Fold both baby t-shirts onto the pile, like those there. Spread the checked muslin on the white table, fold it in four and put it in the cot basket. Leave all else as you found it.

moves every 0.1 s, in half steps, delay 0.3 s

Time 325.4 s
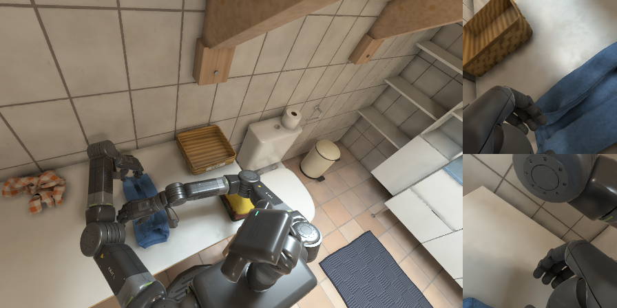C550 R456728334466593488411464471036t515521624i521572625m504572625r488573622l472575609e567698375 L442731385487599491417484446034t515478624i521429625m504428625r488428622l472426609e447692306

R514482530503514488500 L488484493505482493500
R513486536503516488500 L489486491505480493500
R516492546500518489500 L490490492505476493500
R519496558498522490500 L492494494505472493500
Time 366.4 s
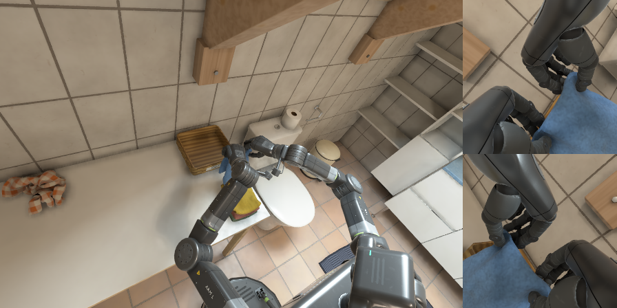C550 R564686407475591532419462545007t516539623i521561625m504560625r487556622l472558609e669677372 L545686397485591538498538408004t516460623i521440626m504441625r487447622l472445609e516693300

R498524499 L497526497i500509497
R499520497504500502500e507508499 L497522497504500502500t500492498m501504499
R501516498504500502500 L499518497504500502500l500501500
R501512498504500502500 L499514497504500502500
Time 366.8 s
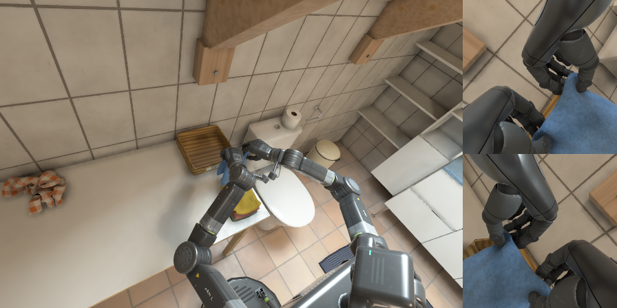C550 R563693408474591533420460545007t516539623i521561625m504560625r487556622l472558609e670681371 L545692397484590540498540408004t516460623i521441626m504441625r487447622l472445609e516697298

R502508494506500502500 L501508492506500502500t500491497i499509497m500504498r500501500
R505506487506500502500 L504508486505500504500
R511504479506500502500 L509506478505500504500
R514502471505500504500 L512502470506500502500e491512485
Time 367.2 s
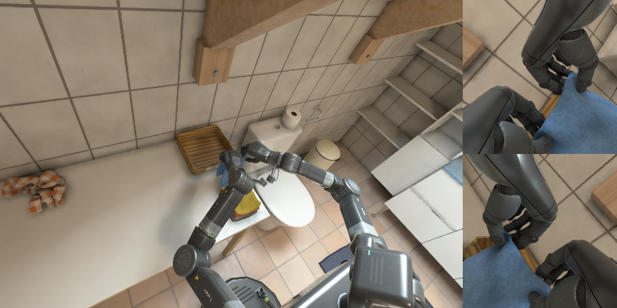C550 R563696408473589536420458544007t516539623i521561625m504560625r487556622l472558609e671683371 L545696398483589542497542409003t516460623i521441626m504442626r487447622l472446610e516700296

R518502467507500505500 L517502466506500502500e490514483
R519502465507500503500 L518502462507500503500
R519504465507500503500 L517504464507500503500
R518504467506500502500 L517506466505500504500
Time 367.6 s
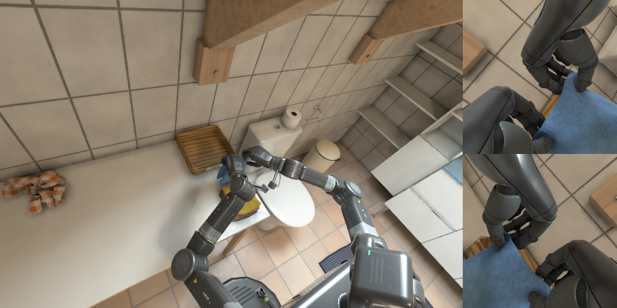C550 R566698404471587539421455542007t516539623i521561625m504560625r487556622l472558609e675685370 L547698393481587545496545411003t516460623i521441626m504442625r487448622l472446609e515704293

R518506467506500502500 L517506466505500504500
R518508468507500503500 L517508466507500505500
R516510468507500505500 L517510466507500503500
R516510468507500505500 L516510468507500503500
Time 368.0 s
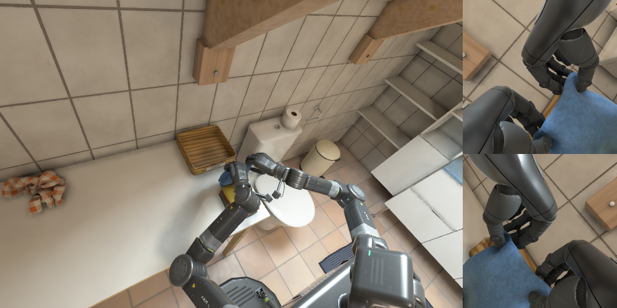C550 R569698397469585543423451540007t516539623i521561625m504560625r487556622l472558609e680688368 L551699387479585549495549413003t516460623i521441626m504442625r487448622l472446609e514708290

R516512468507500503500 L516512468507500505500
R518514468507500503500 L516514468507500505500
R517514470507500503500 L515512469507500503500
R517514470507500503500 L514514471507500503500
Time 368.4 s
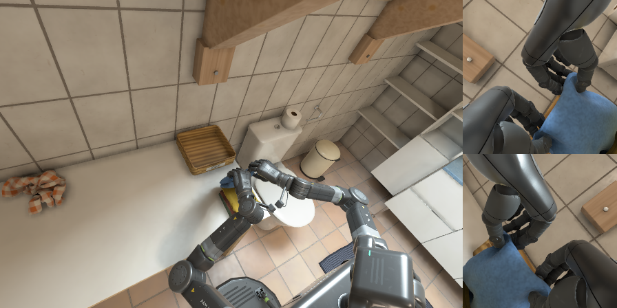C550 R573701391466581547424446537007t516539623i521561625m504560625r487556622l472558609e684691365 L554701380477581553493553416003t516460623i521441626m504442625r487448622l472446609e514712286

R514514471507500503500e518510488 L512514470507500505500e498514480
R513514473505500504500 L512516472507500505500
R513516475505500504500 L511516474506500502500
R512518477506500502500 L513518475506500502500
